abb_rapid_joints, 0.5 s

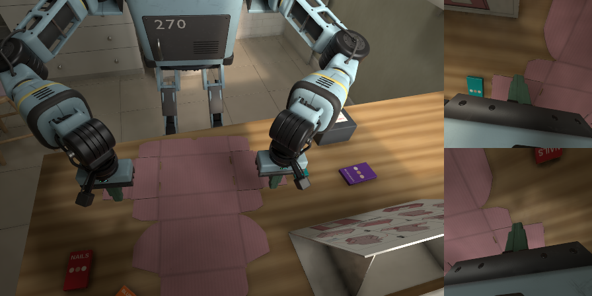R joints 97 32 -79 79 74 -88 46, 577 -202 75, 0 0 -100, 0 -100 0, 0. L joints 97 31 -80 78 75 -87 46, 577 201 74, -2 0 -100, 1 -100 0, 0. Torso joints 416. Base. Camera 945 0 683, -63 10 -77, 11 99 3
T_ROB_R: MoveAbsJ [96.6,31.9,-79.1,79.2,74.0,-87.6,46.1], vmax, fine, tool0;
T_ROB_R: g_MoveTo 0.0;
T_ROB_L: MoveAbsJ [97.3,31.5,-80.4,78.4,75.2,-87.5,46.4], vmax, fine, tool0;
T_ROB_L: g_MoveTo 0.0;
Set_torso [415.5];
Set_base [0.0,0.0,0.0];

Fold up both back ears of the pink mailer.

T_ROB_R: MoveAbsJ [95.7,31.2,-79.3,77.9,73.1,-86.4,45.7], vmax, fine, tool0;
T_ROB_R: g_MoveTo 0.3;
T_ROB_L: MoveAbsJ [96.3,31.0,-80.5,77.1,74.3,-86.2,45.7], vmax, fine, tool0;
Set_base [0.0,0.1,0.0];
